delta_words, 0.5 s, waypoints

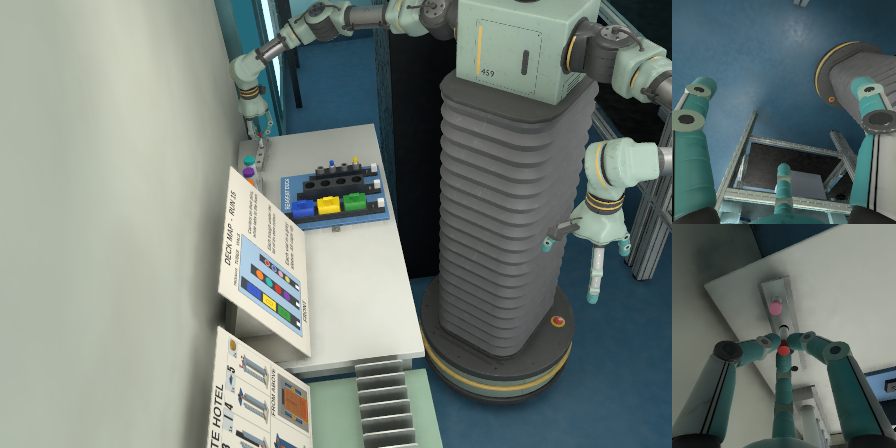R -367 1064 1620, 0 100 0, 70 0 -71, 9, tips 0 -13 146, 11 6 146, -11 6 147. L 388 864 776, 0 100 0, -76 0 65, 142, tips 0 82 147, 71 -41 147, -71 -41 147. Base. Camera 1136, -7 67 74, 99 11 0

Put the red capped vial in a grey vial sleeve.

R right 52 up 59 near 47 ccw 8 close 9t500506497i493496496m507496496 L right 0 B500500500
